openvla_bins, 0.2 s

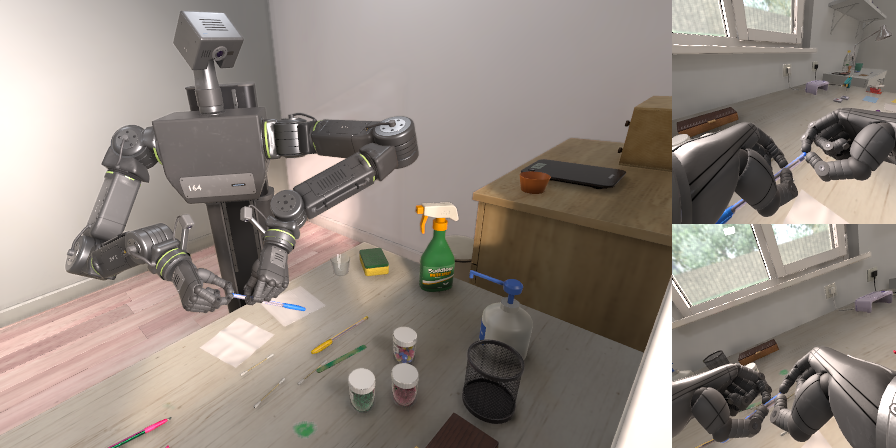R -190 135 677, 88 38 30, 13 43 -90, 0, tips 14 30 91, 16 45 93, 5 36 54, -8 34 48, -18 34 44. L -170 147 693, -55 83 12, -36 -36 86, 0, tips 15 -31 90, 16 -45 91, 5 -37 53, -8 -36 47, -19 -35 42. Camera 537, -5 -91 -42

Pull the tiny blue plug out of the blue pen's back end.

127 128 127 128 128 128 0 128 128 128 128 128 128 128 128 128 128 128 128 128 128 128 128 128 128 128 128 128 1 128 128 128 128 128 128 128 128 128 128 128 128 128 128 128
